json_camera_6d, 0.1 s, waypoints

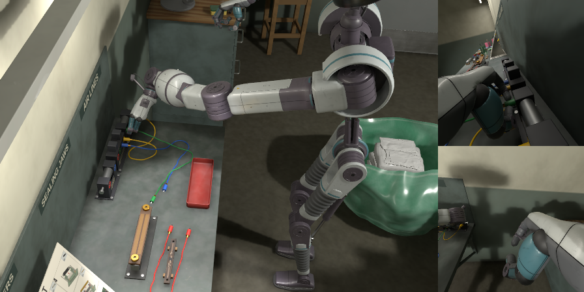R 28 -531 2230, -21 93 31, -92 -30 25, 11, tips 24 36 134, 26 81 135, 9 54 93. L -380 -64 2099, -40 78 48, 3 -51 86, 4, tips 22 -41 132, 26 -77 135, 9 -55 80. Base. Camera 1464, 5 -73 -68
{"right": {"position": [0.028, -0.531, 2.230], "rotation": [-0.322, 0.233, -0.918, -0.922, -0.296, 0.248], "gripper": 0.011, "thumb": [0.024, 0.036, 0.134], "index": [0.026, 0.081, 0.135], "middle": [0.009, 0.054, 0.093]}, "left": {"position": [-0.380, -0.064, 2.099], "rotation": [-0.914, -0.362, -0.183, 0.031, -0.513, 0.858], "gripper": 0.004, "thumb": [0.022, -0.041, 0.132], "index": [0.026, -0.077, 0.135], "middle": [0.009, -0.055, 0.080]}, "base": [0.000, 0.000, 0.000]}

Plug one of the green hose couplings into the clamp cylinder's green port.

{"right": {"position": [0.028, -0.531, 2.230], "rotation": [-0.325, 0.227, -0.918, -0.921, -0.299, 0.252], "gripper": 0.011, "thumb": [0.024, 0.035, 0.133], "index": [0.026, 0.080, 0.136], "middle": [0.009, 0.054, 0.092]}, "left": {"position": [-0.381, -0.063, 2.100], "rotation": [-0.913, -0.360, -0.192, 0.024, -0.517, 0.855], "gripper": 0.012, "thumb": [0.024, -0.036, 0.133], "index": [0.025, -0.083, 0.136], "middle": [0.009, -0.055, 0.086]}, "base": [0.000, 0.000, 0.000]}
